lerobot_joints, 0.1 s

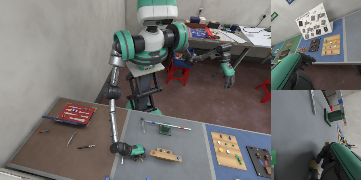R joints 35 27 -14 44 80 -73 -139, 554 -302 783, 51 12 -85, -24 97 -1, 6, tips 18 31 106, 18 61 108, 6 43 71, -10 40 63, -21 39 57. L joints 6 38 23 132 45 -102 11, 397 358 1086, 1 0 -100, -100 0 -1, 96, tips 15 12 123, 21 -106 124, 4 -106 125, -13 -107 122, -28 -104 102. Torso joints 342. Base. Camera 711 -427 1659, -61 28 -74, 40 92 2
{"right_j1.pos": 34.8, "right_j2.pos": 27.4, "right_j3.pos": -13.6, "right_j4.pos": 44.3, "right_j5.pos": 79.8, "right_j6.pos": -73.1, "right_j7.pos": -139.0, "right_grip.pos": 6, "right_thumb_x.pos": 17.7, "right_thumb_y.pos": 31.4, "right_thumb_z.pos": 106.3, "right_index_x.pos": 18.3, "right_index_y.pos": 61.2, "right_index_z.pos": 107.7, "right_middle_x.pos": 6.3, "right_middle_y.pos": 43.3, "right_middle_z.pos": 70.9, "right_ring_x.pos": -9.8, "right_ring_y.pos": 40.5, "right_ring_z.pos": 62.8, "right_little_x.pos": -21.1, "right_little_y.pos": 39.2, "right_little_z.pos": 56.7, "left_j1.pos": 6.0, "left_j2.pos": 38.3, "left_j3.pos": 23.5, "left_j4.pos": 131.6, "left_j5.pos": 45.2, "left_j6.pos": -102.0, "left_j7.pos": 10.5, "left_grip.pos": 100, "left_thumb_x.pos": 15.0, "left_thumb_y.pos": 12.0, "left_thumb_z.pos": 123.1, "left_index_x.pos": 21.1, "left_index_y.pos": -105.7, "left_index_z.pos": 124.2, "left_middle_x.pos": 4.0, "left_middle_y.pos": -106.2, "left_middle_z.pos": 125.3, "left_ring_x.pos": -12.5, "left_ring_y.pos": -106.9, "left_ring_z.pos": 121.5, "left_little_x.pos": -28.1, "left_little_y.pos": -104.4, "left_little_z.pos": 102.2, "t1.pos": 342.3, "forward.pos": 0.0, "left.pos": 0.0, "turn_left.pos": 0.0}

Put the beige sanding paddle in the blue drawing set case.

{"right_j1.pos": 34.8, "right_j2.pos": 27.4, "right_j3.pos": -13.6, "right_j4.pos": 44.2, "right_j5.pos": 79.8, "right_j6.pos": -73.1, "right_j7.pos": -139.1, "right_grip.pos": 0, "right_thumb_x.pos": 18.4, "right_thumb_y.pos": 39.7, "right_thumb_z.pos": 102.5, "right_index_x.pos": 20.0, "right_index_y.pos": 51.2, "right_index_z.pos": 102.6, "right_middle_x.pos": 6.3, "right_middle_y.pos": 43.3, "right_middle_z.pos": 66.8, "right_ring_x.pos": -9.8, "right_ring_y.pos": 40.5, "right_ring_z.pos": 58.9, "right_little_x.pos": -20.1, "right_little_y.pos": 40.2, "right_little_z.pos": 54.6, "left_j1.pos": 6.0, "left_j2.pos": 38.3, "left_j3.pos": 23.5, "left_j4.pos": 131.6, "left_j5.pos": 45.2, "left_j6.pos": -102.0, "left_j7.pos": 10.5, "left_grip.pos": 100, "left_thumb_x.pos": 15.0, "left_thumb_y.pos": 12.0, "left_thumb_z.pos": 123.1, "left_index_x.pos": 21.1, "left_index_y.pos": -105.7, "left_index_z.pos": 124.2, "left_middle_x.pos": 3.9, "left_middle_y.pos": -106.2, "left_middle_z.pos": 125.3, "left_ring_x.pos": -12.6, "left_ring_y.pos": -106.9, "left_ring_z.pos": 121.5, "left_little_x.pos": -28.1, "left_little_y.pos": -104.4, "left_little_z.pos": 102.2, "t1.pos": 342.2, "forward.pos": 0.0, "left.pos": 0.0, "turn_left.pos": 0.0}
